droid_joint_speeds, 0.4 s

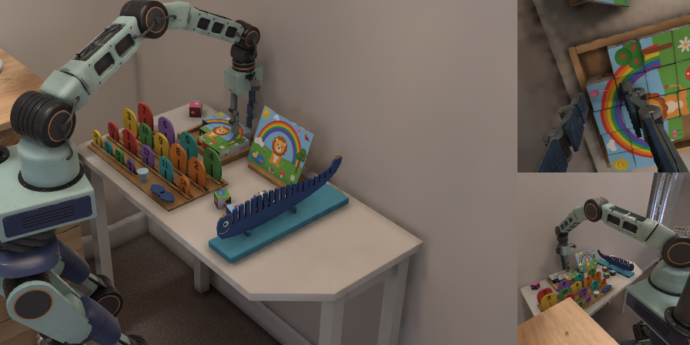R joints -29 65 -16 55 17 62 91, 642 247 64, -1 1 -100, -97 -23 1, 44. Torso joints 336. Base. Camera -292 -1671 1312, 38 74 -55, 89 -45 1

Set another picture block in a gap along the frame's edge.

[-0.06, -0.60, -0.07, 0.77, -0.03, -0.14, -0.02, 0.68, 0.000, 0.000, 0.000, 0.000]
